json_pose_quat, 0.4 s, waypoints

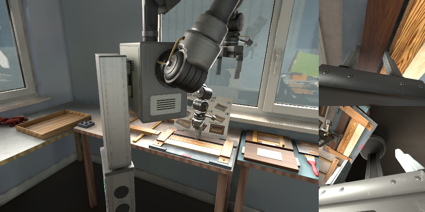R 379 -80 477, 0 0 -100, 0 -100 0, 110. L 441 198 36, 0 1 -100, -75 -66 -1, 57. Base. Camera -207 -756 593, 35 89 -30, 93 -36 0
{"right": {"position": [0.379, -0.080, 0.477], "rotation": [0.000, -1.000, 0.000, 0.000], "gripper": 0.110}, "left": {"position": [0.441, 0.198, 0.036], "rotation": [0.005, -0.912, 0.410, 0.000], "gripper": 0.057}, "base": [0.000, 0.000, 0.000]}

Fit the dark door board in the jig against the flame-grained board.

{"right": {"position": [0.379, -0.079, 0.477]}, "left": {"position": [0.441, 0.199, 0.033], "gripper": 0.047}}
